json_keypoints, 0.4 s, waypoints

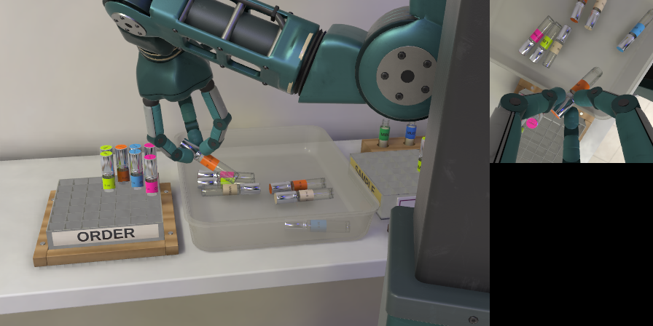R 210 363 117, 23 -17 -96, -91 -39 -15, 14, tips 0 -17 152, 11 6 149, -15 9 152. Base. Camera -459 135 427, 88 21 -43, 24 -97 1
{"arm": {"points": [181.9, 382.7, 231.9, 225.0, 369.5, 119.4, 194.1, 356.1, 114.2], "thumb": [0.0, -16.9, 152.1], "index": [10.5, 6.1, 149.3], "middle": [-14.7, 8.5, 151.9]}, "base": [0.0, 0.0, 0.000]}

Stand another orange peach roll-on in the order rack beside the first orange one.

{"arm": {"points": [145.9, 397.6, 237.4, 197.0, 408.5, 128.9, 178.1, 407.2, 121.7], "thumb": [0.0, -12.7, 150.3], "index": [10.9, 6.4, 149.6], "middle": [-9.6, 4.4, 149.2]}}
